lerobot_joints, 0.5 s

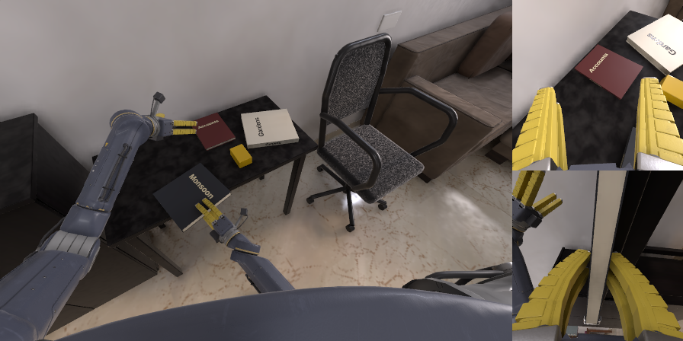R joints -5 -4 -33 84 -32 11 -70, 495 137 11, 80 60 0, 0 0 -100, 20. L joints 34 24 -25 91 55 -68 -162, 774 196 176, 73 -36 -59, -44 -90 0, 110. Camera 93 -10 736, 59 -8 -80, -14 -99 0
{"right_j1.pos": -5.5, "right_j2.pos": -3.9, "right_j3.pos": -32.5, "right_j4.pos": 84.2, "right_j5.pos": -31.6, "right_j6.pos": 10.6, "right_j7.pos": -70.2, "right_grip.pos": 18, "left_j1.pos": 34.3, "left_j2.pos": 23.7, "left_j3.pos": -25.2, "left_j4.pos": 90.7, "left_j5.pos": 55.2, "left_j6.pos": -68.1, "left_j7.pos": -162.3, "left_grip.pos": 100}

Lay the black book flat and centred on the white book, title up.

{"right_j1.pos": -4.8, "right_j2.pos": -1.6, "right_j3.pos": -36.0, "right_j4.pos": 91.6, "right_j5.pos": -29.2, "right_j6.pos": 1.8, "right_j7.pos": -65.8, "right_grip.pos": 3, "left_j1.pos": 34.2, "left_j2.pos": 23.7, "left_j3.pos": -25.2, "left_j4.pos": 90.8, "left_j5.pos": 55.2, "left_j6.pos": -68.1, "left_j7.pos": -162.3, "left_grip.pos": 100}
